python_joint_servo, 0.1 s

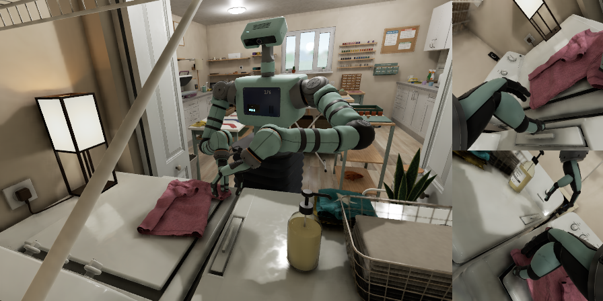R joints 24 13 -41 114 37 -92 50, 406 9 28, 10 7 -99, 84 53 12, 26, tips 12 15 105, 18 53 106, 4 55 105. L joints 55 50 -49 95 82 -57 21, 548 119 117, 12 -12 -99, -69 70 -17, 53, tips 13 -7 104, 18 -72 105, 4 -72 105. Torso joints 344. Base. Camera 1015 464 470, -76 -55 -35, -57 82 -6
right.servo_j([0.411, 0.233, -0.710, 1.989, 0.652, -1.613, 0.875])
right.gripper.move(0.026)
right.move_thumb(0.012, 0.015, 0.105)
right.move_index(0.018, 0.053, 0.106)
right.move_middle(0.004, 0.055, 0.105)
left.servo_j([0.952, 0.866, -0.862, 1.663, 1.433, -1.000, 0.361])
left.gripper.move(0.053)
left.move_thumb(0.013, -0.007, 0.104)
left.move_index(0.018, -0.072, 0.105)
left.move_middle(0.004, -0.072, 0.105)
torso.move(0.344)
base.move(0.000, 0.000, 0.000)

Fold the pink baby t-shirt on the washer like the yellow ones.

right.servo_j([0.405, 0.239, -0.718, 1.990, 0.626, -1.580, 0.867])
right.gripper.move(0.015)
right.move_thumb(0.012, 0.022, 0.104)
right.move_index(0.018, 0.047, 0.105)
right.move_middle(0.004, 0.050, 0.105)
left.servo_j([0.952, 0.866, -0.862, 1.661, 1.434, -1.000, 0.359])
